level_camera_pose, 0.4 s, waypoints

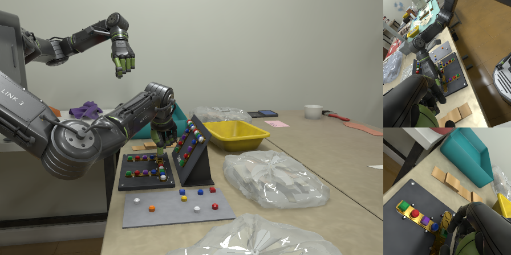R -93 312 925, 9 100 1, -9 0 100, 11, tips 18 29 106, 18 66 108, 6 43 73, -9 41 65, -21 39 59. L -258 101 1159, 0 100 0, -31 0 95, 17, tips 17 -25 106, 17 -70 108, 6 -44 74, -10 -40 66, -21 -39 59. Base. Camera 1098, 0 23 97, 100 0 0
R477578481509600501491500600011t500500500i500500500m500500500r500500500l500500500 L436525540500600500469500595017t500500500i500500500m500500500r500500500l500500500 B500500500

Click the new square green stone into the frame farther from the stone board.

R476578484509600501490500600010t500500501i500499500m500500501r500500501l500500501 L436525540500600500468500595017l500499499
